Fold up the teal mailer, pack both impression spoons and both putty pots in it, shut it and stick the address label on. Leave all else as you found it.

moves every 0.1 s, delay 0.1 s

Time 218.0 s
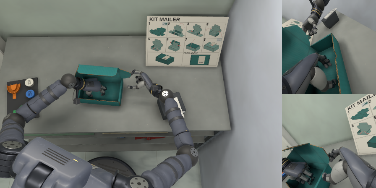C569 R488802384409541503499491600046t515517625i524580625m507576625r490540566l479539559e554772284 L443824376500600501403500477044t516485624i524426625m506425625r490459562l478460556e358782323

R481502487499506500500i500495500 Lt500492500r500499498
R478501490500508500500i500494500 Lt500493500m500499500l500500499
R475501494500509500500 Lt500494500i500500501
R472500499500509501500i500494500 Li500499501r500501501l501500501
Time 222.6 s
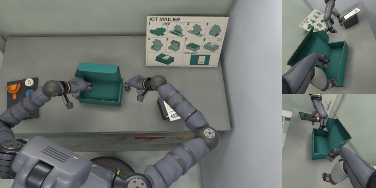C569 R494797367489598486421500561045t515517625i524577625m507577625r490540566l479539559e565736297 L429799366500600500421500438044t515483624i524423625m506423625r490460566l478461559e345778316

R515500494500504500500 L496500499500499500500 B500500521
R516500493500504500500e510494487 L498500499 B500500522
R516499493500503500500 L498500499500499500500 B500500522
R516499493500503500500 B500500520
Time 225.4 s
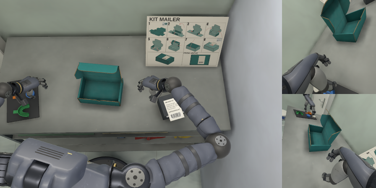C569 R511794366488598488427500569045t515517625i524577625m507577625r490540566l479539559e574732290 L367807372500600500439500421060t515491624i524416625m506415625r490460566l478461559e315760285

R513498501500502500500 L455508507500496501500
R508499500 L472505504
R503499500 L490502501
hold
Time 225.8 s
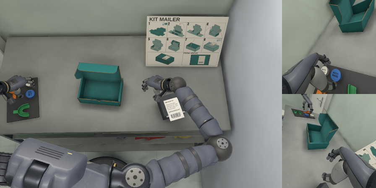C569 R515793366487598488429500570045t515517625i524577625m507577625r490540566l479539559e575732288 L352810374500600500443500418060t515491624i524416625m506415625r490460566l478461559e311755281

hold
L497512500
L494524499
L496527499
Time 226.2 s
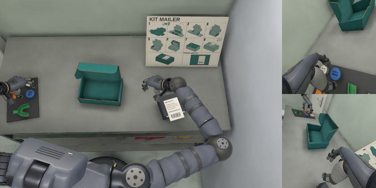C569 R515793366488598488429500570045t515517625i524577625m507577625r490540566l479539559e575732288 L351813374500600500443500418060t515491624i524416625m506415625r490460566l478461559e312755281

L498521499
L500515500
L501510500
hold
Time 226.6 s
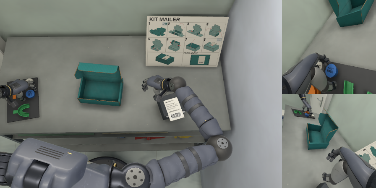C569 R515793367488598488429500570045t515517625i524577625m507577625r490540566l479539559e575732288 L350822374500600500443500418060t515491624i524416625m506415625r490460566l478461559e314760280

hold
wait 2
Lt500494500i500504500m500504500
Lt500486500i500512500m500512500
Li500512500m500512500
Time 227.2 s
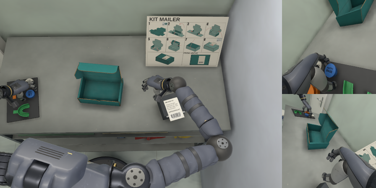C569 R515793366488598488429500570045t515517625i524577625m507577625r490540566l479539559e575732288 L351822374500600500443500418058t515489624i524417625m506416625r490460566l478461559e314761280

Lt501500500i500501500m500501500
Lt501496499i500501499m500501499
Lt501490498i500505499m500503498r500500497l501500498
Lt501485498i499508499m500507498
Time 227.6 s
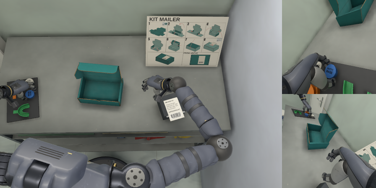C569 R515793366488598488429500570045t515517625i524577625m507577625r490540566l479539559e575732288 L351822374500600500443500418042t515481624i524424625m506424626r490460566l478461559e314761280

L500495500t501489498r500500497l501499497
L500488500t501489498i499509499m500506499r500500497
L500472500t501488498l500500498
L503460499t501493499i499507499m500503500r500500497l500500498
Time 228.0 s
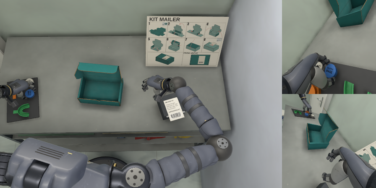C569 R515793367488598488429500570045t515517625i524577625m507577625r490540566l479539559e575732288 L351820374500600500443500418035t515477624i524425625m506428624r490460562l479460556e313759280

L516460497t501492499l500500498
L531470494500501499500i499506499r500499497l500499498
L541482493500502500500l500499498
L546491493500503500500
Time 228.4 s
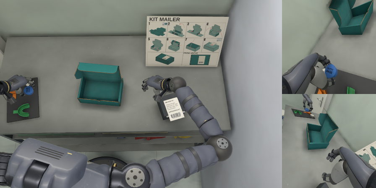C569 R515793366488598488429500570045t515517625i524577625m507577625r490540566l479539559e575732288 L357805373500600500442500418036t515478624i524426625m506428625r491460559l479460553e311753281

L548496493t501491498r499499499l500499498
L549497492500502499500t501490498m500503499e517527514
L549497491500503499500i499507499r499499499
L548497491500503500500r500499499
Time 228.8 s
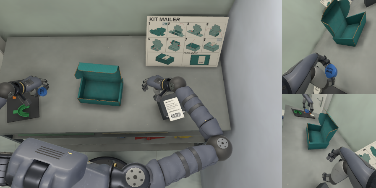C569 R515793367488598488429500570045t515517625i524577625m507577625r490540566l479539559e575732288 L378802370500600500440500420036t515478624i524426625m506428625r490459557l478459551e316762287

L548497492500502500500r500498499
L545498493500502500500
L528498495
L510499498
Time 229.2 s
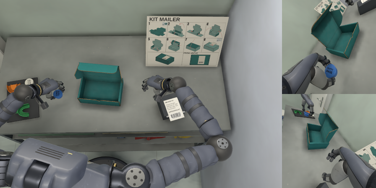C569 R515793366488598488429500570045t515517625i524577625m507577625r490540566l479539559e575732288 L396801366500600500437500422036t515478624i523426625m506428625r490457556l478458551e326772295

hold
R499500499
hold
hold
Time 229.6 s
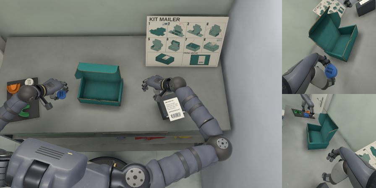C569 R515793366488598488429500570045t515517625i524577625m507577625r490540566l479539559e575732288 L401801366500600500436500423036t515478624i523426625m506428625r490457556l478458551e327773296

R501500500 L521500500500501500500
L541500499500502500500
L551499500500503500500
L551499500
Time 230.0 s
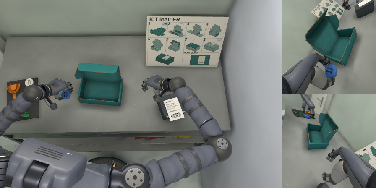C569 R515793366488598488429500570045t515517625i524577625m507577625r490540566l479539559e575732288 L409801366500600500435500424036t515478624i523426625m506428625r490457556l478458551e333777300

L550500501500502500500
L549500503500503500500
L548500508500503499500
L547501513500502499500t502489498m500504499
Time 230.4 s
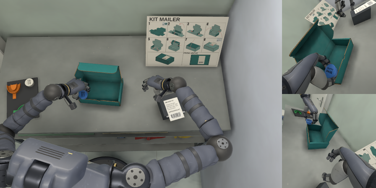C569 R515793366488598488429500570045t515517625i524577625m507577625r490540566l479539559e575732288 L431801366500600500433500426036t515478624i523426625m506428625r490457556l478458551e350783311

L546505516500502500500t502487498i499508499m500505499
L542511516501502500500
L528525512501502500500
L514538506t501488497i499509498
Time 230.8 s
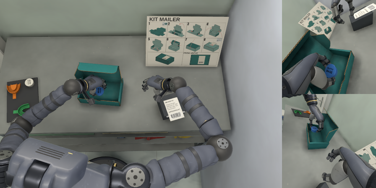C569 R515794367488598488429500570045t515517625i524577625m507577625r490540566l479539559e575732288 L451803373500600500430499428035t516477624i523425626m506428625r490457556l478458551e368784320

L503540502
L500535499
L499526499
L499517500
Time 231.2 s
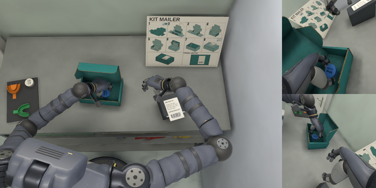C569 R515793366488598488429500570045t515517625i524577625m507577625r490540566l479539559e575732288 L454819374499600500429499429035t516477624i523426625m506428625r490457556l478458551e371788316

L499509500
hold
hold
hold
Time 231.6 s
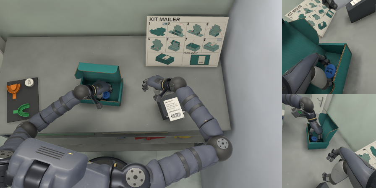C569 R515793366488598488429500570045t515517625i524577625m507577625r490540566l479539559e575732288 L454824374500600500429500429035t516478624i523426625m506429625r490457556l478458551e371789314

Lt500490498i500506499m500503499
Lt500497500i500502500m500501500
Lt500501500i500499500m500499500
Lt500502500i500498500m500498500
Lt500503500i500497500m500497500
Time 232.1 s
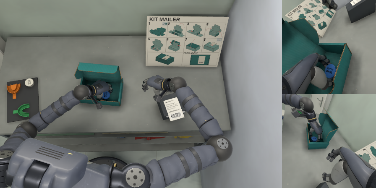C569 R515793366488598488429500570045t515517625i524577625m507577625r490540566l479539559e575732288 L454824374500600500430500429038t515479624i524425625m506427625r490457556l478458551e371789314

Lt500504500i500496500m500496500
Lt500507500i500494500m500492500r500502504l500501504
Lt500506500i500496500r500501503l500501503
Lr500502506l501502505
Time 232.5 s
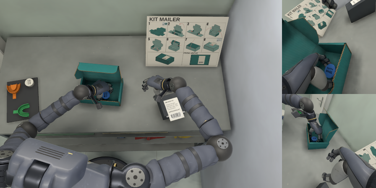C569 R515793366488598488429500570045t515517625i524577625m507577625r490540566l479539559e575732288 L454824374500600500429500429050t515485624i524419625m506421625r490458558l478459553e371789314

Lt500502500r500501504l500500503
L500499500r500500504l500500503
L500493500t500501500r500500502l500500502
L500483500r500500502
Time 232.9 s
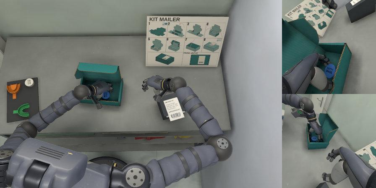C569 R515793366488598488429500570045t515517625i524577625m507577625r490540566l479539559e575732288 L454823374500600500429500429054t515488624i524418625m506418625r490459563l478460557e371789314

L499467500l500500501
L496455498r500500502l500500501
L485456494500498500500r500501501
L471466488500496500500r500501501
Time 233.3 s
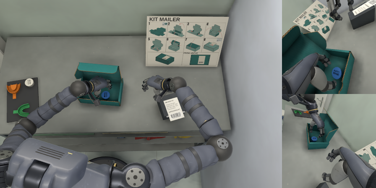C569 R515793366488598488429500570045t515517625i524577625m507577625r490540566l479539559e575732288 L454811374500600500430500429055t515488624i524418625m506418625r490459565l478460558e370786318

L458480484499495500500
L451492483499495500500l501501501
L448499486499494500500
L447500491500494500500
